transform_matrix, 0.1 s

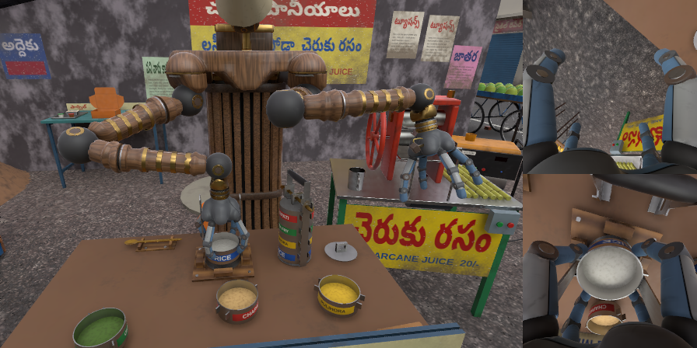R 468 -123 78, 0 0 -100, 50 86 0, 109, tips 0 -66 179, 65 0 179, 0 63 178, -64 0 178. L 574 543 299, 35 21 -91, -11 -96 -26, 195, tips 0 110 179, 110 0 179, 0 -110 179, -110 0 179. Base. Camera 1343 -95 680, -92 11 -37, 12 99 0
right matrix: -0.864 0.503 -0.003 0.468 0.503 0.864 -0.001 -0.123 0.002 -0.002 -1.000 0.078; gripper: 0.109; thumb: 0.000 -0.066 0.179; index: 0.065 0.000 0.179; middle: 0.000 0.063 0.178; ring: -0.064 0.000 0.178
left matrix: 0.932 -0.105 0.348 0.574 -0.186 -0.960 0.207 0.543 0.312 -0.258 -0.914 0.299; gripper: 0.195; thumb: 0.000 0.110 0.179; index: 0.110 0.000 0.179; middle: 0.000 -0.110 0.179; ring: -0.110 0.000 0.179
base: 0.000 0.000 0.000

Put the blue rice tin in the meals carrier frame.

right matrix: -0.864 0.503 0.000 0.468 0.503 0.864 0.001 -0.123 0.000 0.001 -1.000 0.067; gripper: 0.095; thumb: 0.000 -0.050 0.176; index: 0.043 -0.001 0.174; middle: 0.000 0.043 0.174; ring: -0.043 -0.001 0.174
left matrix: 0.932 -0.105 0.347 0.574 -0.186 -0.960 0.208 0.543 0.312 -0.259 -0.914 0.299
